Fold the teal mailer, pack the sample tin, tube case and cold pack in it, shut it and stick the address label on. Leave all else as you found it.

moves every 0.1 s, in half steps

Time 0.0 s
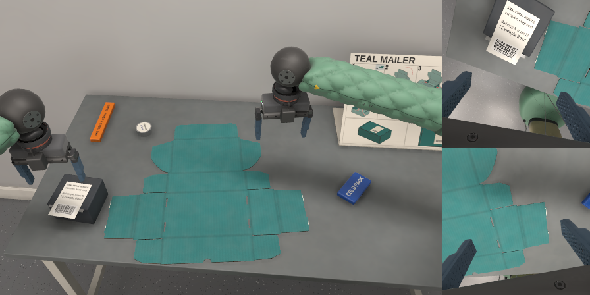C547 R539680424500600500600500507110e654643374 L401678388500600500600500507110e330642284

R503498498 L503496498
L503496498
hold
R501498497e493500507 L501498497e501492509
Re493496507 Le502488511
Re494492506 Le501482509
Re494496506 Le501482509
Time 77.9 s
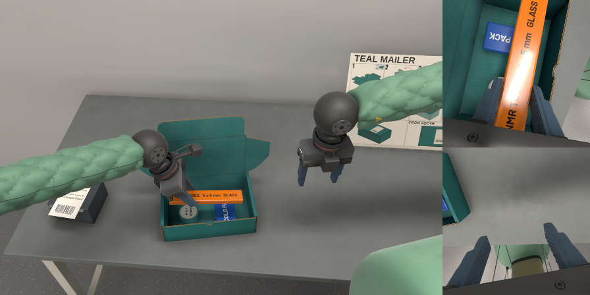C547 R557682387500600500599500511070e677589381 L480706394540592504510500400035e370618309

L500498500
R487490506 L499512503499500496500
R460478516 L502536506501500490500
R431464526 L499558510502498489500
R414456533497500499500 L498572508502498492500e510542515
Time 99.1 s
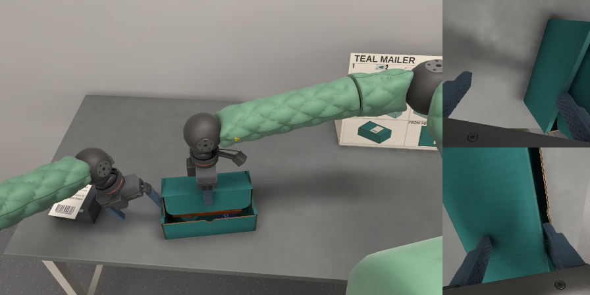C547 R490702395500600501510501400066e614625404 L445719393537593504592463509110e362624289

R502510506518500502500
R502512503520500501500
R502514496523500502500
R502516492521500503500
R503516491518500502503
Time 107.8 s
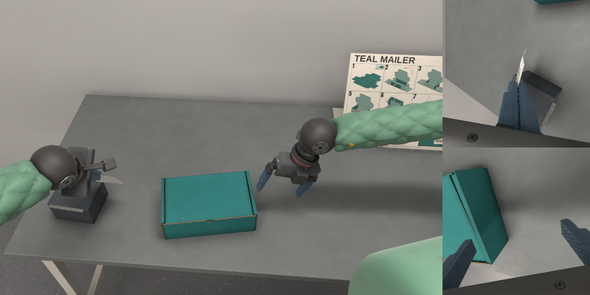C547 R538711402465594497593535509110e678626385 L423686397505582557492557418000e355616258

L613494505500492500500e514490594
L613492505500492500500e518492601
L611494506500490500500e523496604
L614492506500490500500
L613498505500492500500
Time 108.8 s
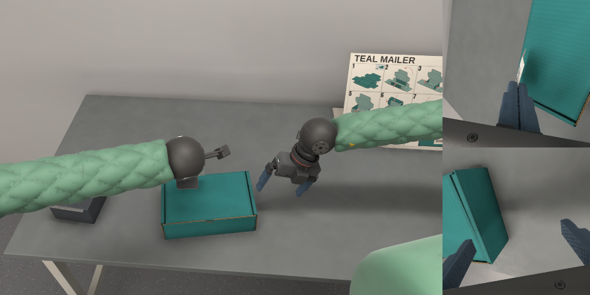C547 R538711402465594497593535509110e677626385 L482684401496582557505557418000e372614312

L592504509500494500500e565510599
L569512510500494500500e556510578
L537508505
L513502498
hold
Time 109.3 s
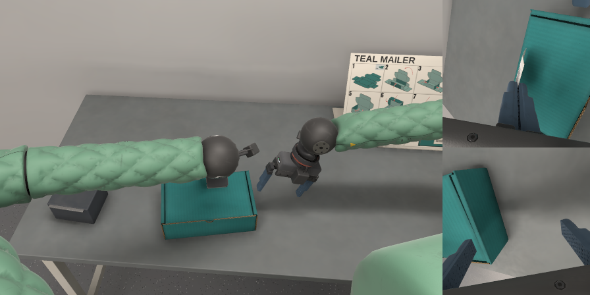C547 R538711402465594497593535509110e678626385 L494686403494582557508557418000e382615327

hold
hold
hold
L499498498
L497500499
hold
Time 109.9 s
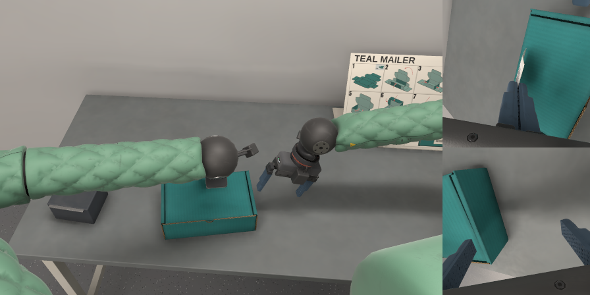C547 R538711402465594497593535509110e678626385 L494687403494582557508557418000e382616327

hold
hold
R481508486 L501504494
R464520474501500497500 L501512490
R456526469 L501520490
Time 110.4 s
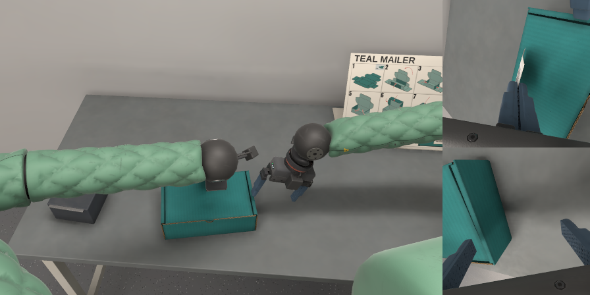C547 R533714398466594497594534509110e674628387 L494689402494582557508557418000e382617327

R457526471 L499522491
R471534481e463520517 L502522484
R486536490 L504520473
R498524497 L505522468
L504526469
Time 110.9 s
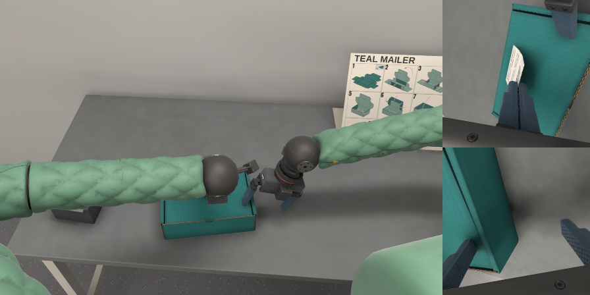C547 R528719396464593497593536509110e668632389 L495695397494582557508557418000e382621327

L502530475
L501532480
L502536482e506518506
L502536484e505522504
L502534489e505522504
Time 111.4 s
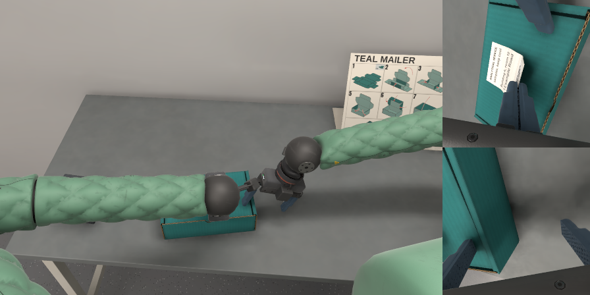C547 R528719396463593497592537509110e669633389 L495705392494582557508557418000e382626326

L500532493
L499520496
L499506496500498500530
hold
L501500497500500500500
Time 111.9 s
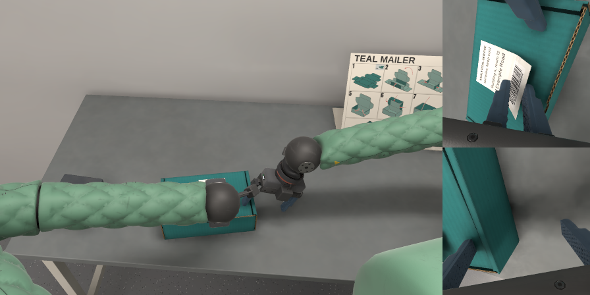C547 R528719396463593497592537509110e669632389 L495709392494582557508557419027e382629326

hold
L501494494
L502486475
L504478455
L503462453
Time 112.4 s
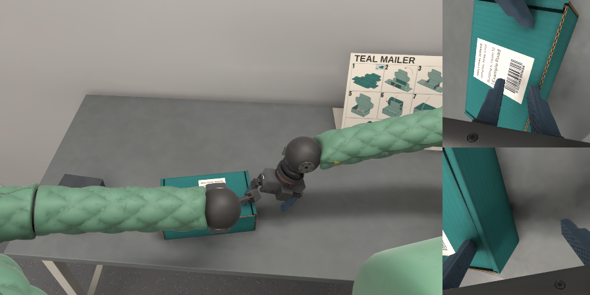C547 R528719396463593497592537509110e669632389 L495706385494582557508558419030e381629325

L504454469497500499470
L501470494483500499500e503466508
L499492517469500496500
R503514498499498491500 L500508529462500496500
L499514527459500496500
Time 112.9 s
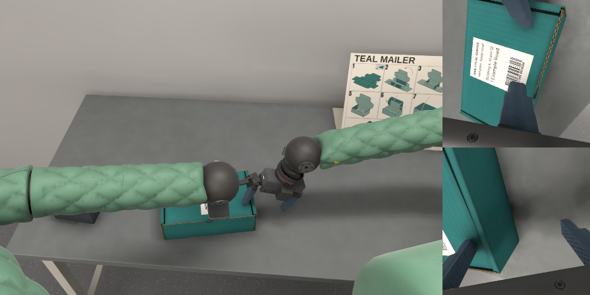C547 R528719396463593497592537509110e669633389 L496702387496592538509538408000e382622326

L498520523460500497500
L498524518462500496500
L499530510462500496500
L499534506463500495500e526514528
L500536500476500496500
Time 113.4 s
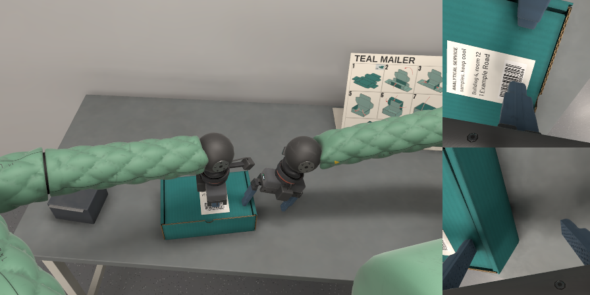C547 R528719396463593497592537510110e669633389 L495710391499600505510505401000e387623332

L501534497
L499522496
L499504498
L499480498
L499462506
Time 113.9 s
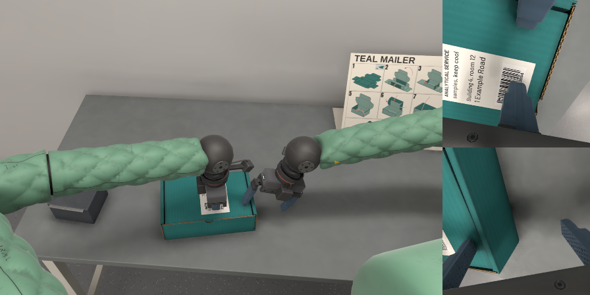C547 R528719396463593497592537510110e669633389 L495712391500600503510503401000e387625333

L497468535
L495492561e524500525
R504514495 L494520549e523510523
L497532521
L500524500
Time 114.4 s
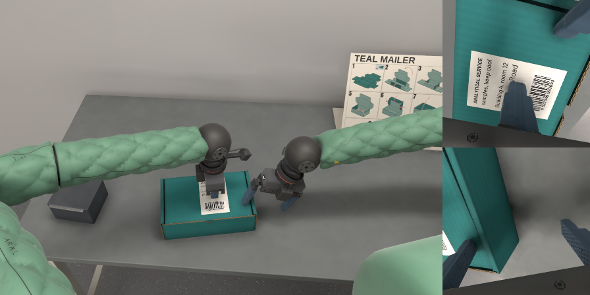C547 R528719396463593497592538509110e669632389 L494714401499600503510503401000e390624336

L501502497
L499480498
L498462504
L496468534
L496492560e529500529
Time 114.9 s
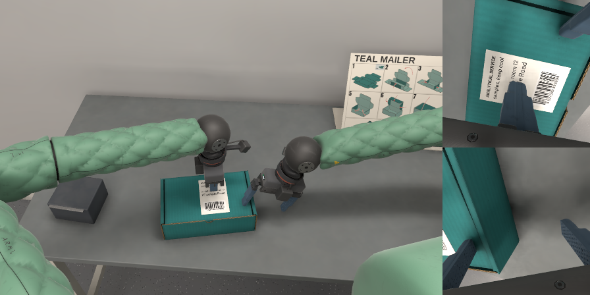C547 R528719396463593497592537509110e669632389 L494709405500600503510503401000e390623337

L497520547
L499530520
L498524501
R504510495 L499502498
R507490496 L499480498
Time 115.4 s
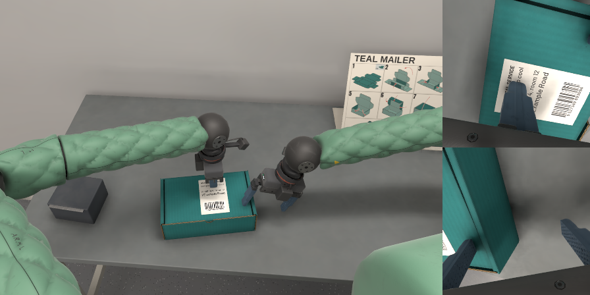C547 R528719396463593497592537509110e669632389 L493713410500600503510503401000e393625339

R514464496 L499456498500500500540
R524432496 L497428492500500500540
R535414491 L495414482500500500540e491462494
R541410478 L487410470500500500540
R542416470e539458479 L480416463500500500540
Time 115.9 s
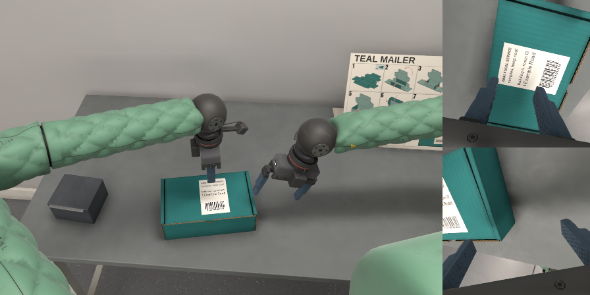C547 R536701393466594497594534509110e676624386 L491694406500600503510503401056e389616336

R534428471 L472420457500500500540
R524448475 L469432456500500500540e471468464
R512470485 L470446462498500501524
L479460471
L489480483
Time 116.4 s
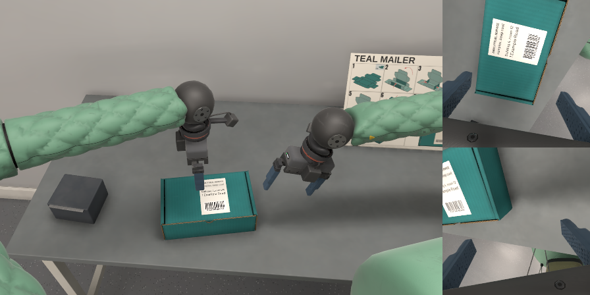C547 R540692389466594497594534509110e682617382 L485680397499600503510503401110e382608326

hold
L501498497
hold
hold
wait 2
R498498497 L501498497
